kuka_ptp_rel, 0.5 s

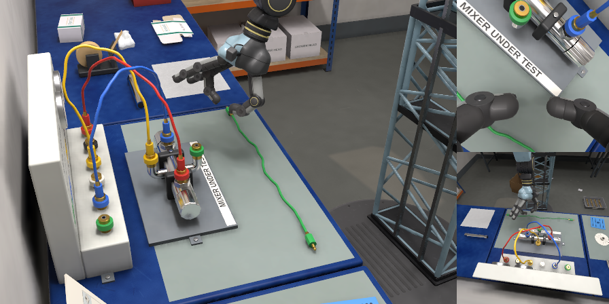R joints 17 65 4 132 -6 -42 45, 557 -74 930, 45 2 -89, 51 -83 24, 28, tips 0 -27 158, 30 124 157, 0 24 160, -30 121 160. Torso joints 816. Base. Camera 998 957 1574, -33 -75 -57, -91 40 0

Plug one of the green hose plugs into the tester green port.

PTP_REL {A1 0.01, A2 -0.70, A3 -7.07, A4 -6.25, A5 -11.91, A6 22.40, A7 -9.55}
GRIP(28.4)
SET_ring({ring_x 0.0, ring_y -0.9, ring_z 0.9})
